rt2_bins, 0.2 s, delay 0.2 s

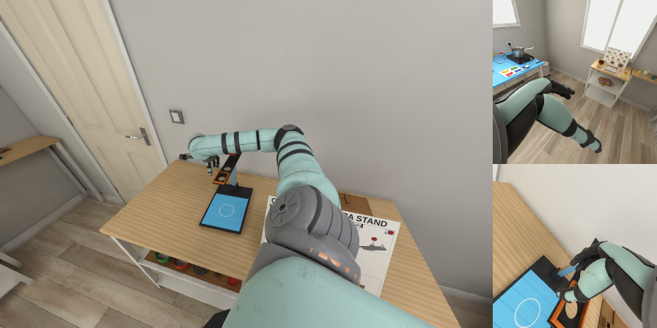R 448 -498 263, -1 -1 -100, 33 -94 1, 44, tips 13 11 105, 18 68 105, 3 67 105. L 433 302 601, 64 -40 -65, -43 -89 13, 81, tips 13 10 103, 18 -89 104, 3 -89 105. Base. Head -60 37. Camera 37 -76 723, 40 -69 -60, -87 -50 0

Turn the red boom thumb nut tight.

0 123 126 126 128 128 128 116 128 128 128 128 128 128 128 128 128 128 128 128 128 128 128 0 128 128 128 128 128 128 128 128 128 128 128 128 128 128
